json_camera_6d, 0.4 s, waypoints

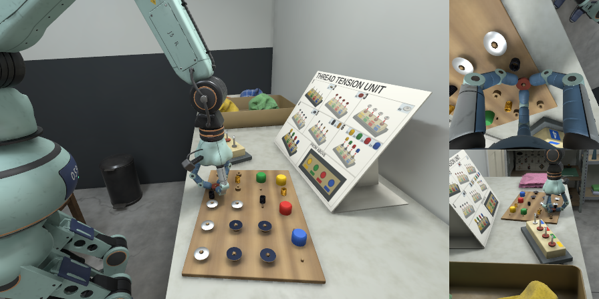R -23 105 592, 4 90 43, -42 -37 83, 21, tips 0 -20 132, 16 9 132, -16 9 132. Camera 1118, -5 -90 -43
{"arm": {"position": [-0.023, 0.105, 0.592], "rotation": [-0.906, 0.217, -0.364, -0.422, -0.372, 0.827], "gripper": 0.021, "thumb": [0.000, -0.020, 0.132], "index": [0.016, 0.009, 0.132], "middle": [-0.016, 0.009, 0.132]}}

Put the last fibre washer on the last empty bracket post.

{"arm": {"position": [-0.024, 0.096, 0.588], "rotation": [-0.906, 0.217, -0.364, -0.422, -0.373, 0.827], "gripper": 0.006, "thumb": [0.000, -0.017, 0.131], "index": [0.012, 0.006, 0.130], "middle": [-0.012, 0.006, 0.130]}}
